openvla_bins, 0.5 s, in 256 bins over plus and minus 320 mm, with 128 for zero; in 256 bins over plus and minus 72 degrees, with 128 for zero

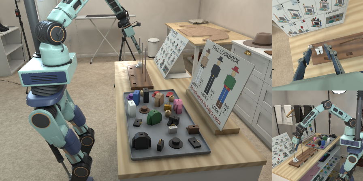R 19 -306 1546, 44 78 45, 12 45 -89, 54. Base. Camera 586, -2 -89 -45

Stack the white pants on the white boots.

127 89 100 127 123 127 76 128 128 128
